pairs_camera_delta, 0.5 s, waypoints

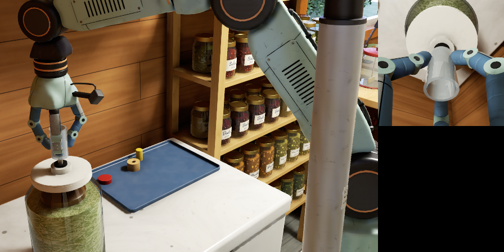R -261 37 880, -4 91 42, -72 27 -64, 27, tips 0 -22 145, 20 11 145, -17 11 145. Base. Camera 1562, 3 -91 -42

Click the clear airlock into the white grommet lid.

position x=-1 y=+19 z=+8 grip=-15 thumb thumb_x=+0 thumb_y=+26 thumb_z=-15 index index_x=-32 index_y=-21 index_z=-24 middle middle_x=+28 middle_y=-18 middle_z=-20 | base forward=+0 left=+0 turn_left=+0.0
